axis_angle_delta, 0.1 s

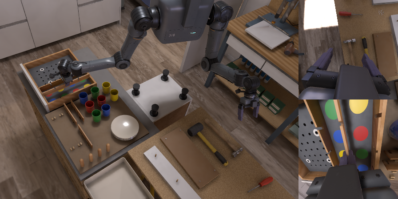R -107 -693 90, -18 -5 -98, 92 33 -19, 6. L 558 280 305, 50 0 -87, 0 -100 1, 94. Camera 1136 -646 1443, -57 27 -78, 30 95 11

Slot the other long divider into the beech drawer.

right position: 0.5 0.1 -0.1; rotation: -0.54 -0.48 0.69 0.1; gripper: 0.0
left position: 0.0 0.0 0.0; rotation: 0.14 -0.08 0.99 0.1
